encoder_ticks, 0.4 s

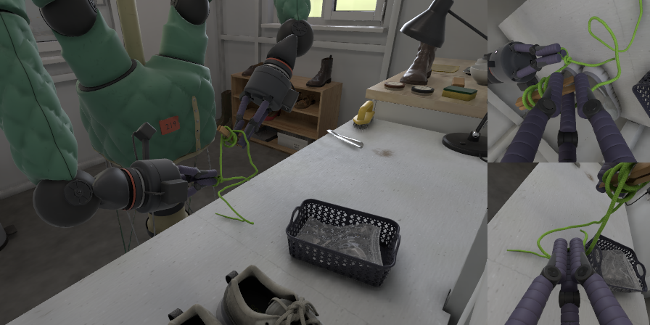R joints 32 33 53 55 45 77 -38, 490 -177 149, 3 96 -29, 35 26 90, 4. L joints -10 35 27 93 53 32 -38, 497 -97 202, 0 -71 -71, 0 71 -71, 14. Torso joints 284. Camera 877 -496 440, -60 65 -47, 74 67 -2
2417,2428,2656,2677,2559,2923,1618,4,1939,2449,2351,3109,2648,2407,1616,14,284

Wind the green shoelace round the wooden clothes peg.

2417,2428,2655,2676,2558,2925,1619,18,1939,2449,2351,3109,2649,2408,1616,0,284
